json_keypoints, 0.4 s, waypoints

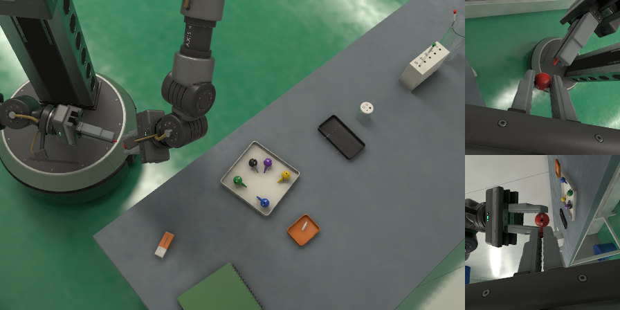R 409 354 145, 16 98 -10, -2 -10 -100, 5. L 423 404 146, -11 -64 -76, -93 -21 30, 22. Camera 928 605 1246, -42 3 -91, -7 100 7
{"right": {"points": [390.2, 236.4, 156.6, 409.7, 355.5, 157.2, 409.2, 353.0, 132.4]}, "left": {"points": [435.8, 480.0, 237.4, 403.8, 399.3, 152.0, 442.6, 408.2, 139.2]}}

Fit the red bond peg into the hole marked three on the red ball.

{"right": {"points": [390.6, 240.3, 156.5, 410.0, 359.1, 154.6, 409.6, 357.2, 134.7]}, "left": {"points": [435.5, 479.8, 238.4, 412.9, 405.2, 146.7, 432.9, 401.8, 146.8]}}
